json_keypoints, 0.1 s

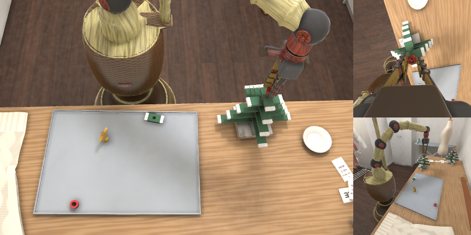R 468 525 260, 1 -1 -100, 98 -17 1, 25. Base. Camera 954 174 1080, -43 5 -90, 3 100 4
{"arm": {"points": [467.3, 525.4, 380.4, 446.2, 528.5, 260.2, 490.5, 520.6, 260.6]}, "base": [0.0, 0.0, 0.000]}

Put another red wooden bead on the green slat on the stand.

{"arm": {"points": [467.1, 525.1, 374.5, 458.2, 525.9, 254.4, 477.9, 522.4, 254.6]}}
